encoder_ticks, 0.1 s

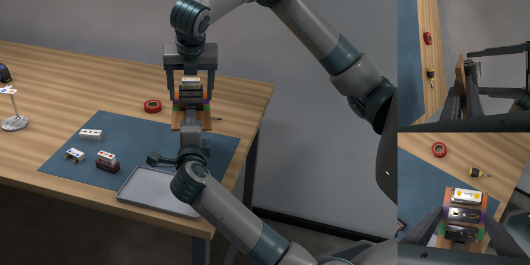R joints -36 146 45 87 121 -102 143, 572 -374 200, -12 -33 -94, -94 34 0, 87. L joints 73 -5 -53 64 128 -58 30, 595 -313 171, -35 -94 -1, 0 -1 100, 9. Torso joints 446. Camera 909 549 761, -30 -76 -57, -93 36 0
1643,3713,2558,3043,3420,882,3680,87,2882,1989,1448,2780,3501,1385,2385,9,446

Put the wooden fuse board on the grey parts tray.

1634,3715,2565,3049,3409,875,3691,87,2877,1988,1451,2782,3503,1387,2381,0,447
